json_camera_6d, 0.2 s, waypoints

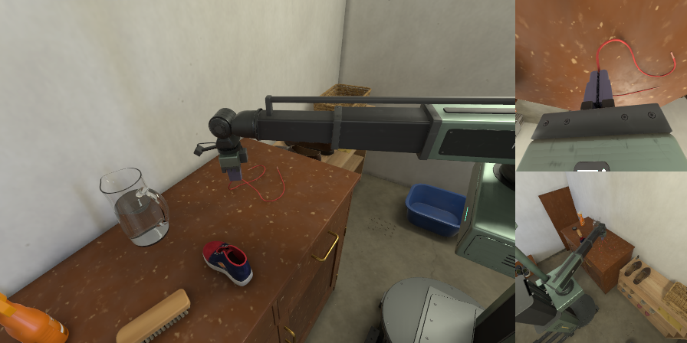R -70 14 766, 11 79 61, 1 -61 79, 1. Camera 724, -10 -79 -61
{"arm": {"position": [-0.070, 0.014, 0.766], "rotation": [-0.993, 0.083, 0.080, 0.013, -0.612, 0.791], "gripper": 0.001}}

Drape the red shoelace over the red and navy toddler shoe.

{"arm": {"position": [-0.073, -0.009, 0.749], "rotation": [-0.993, 0.082, 0.081, 0.014, -0.613, 0.790], "gripper": 0.000}}
